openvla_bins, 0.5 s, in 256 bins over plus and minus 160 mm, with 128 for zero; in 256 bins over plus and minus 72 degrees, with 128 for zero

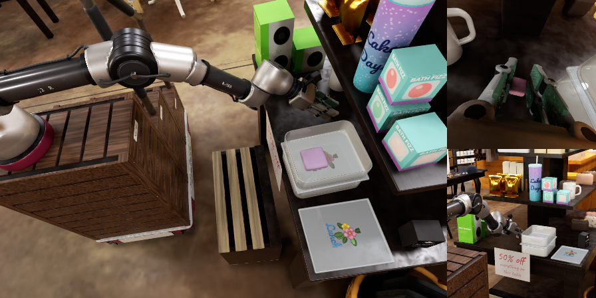R 352 -131 880, 87 37 33, -20 87 -46, 27. Camera 794, -14 -50 -85

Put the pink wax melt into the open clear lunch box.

67 101 92 160 119 150 41
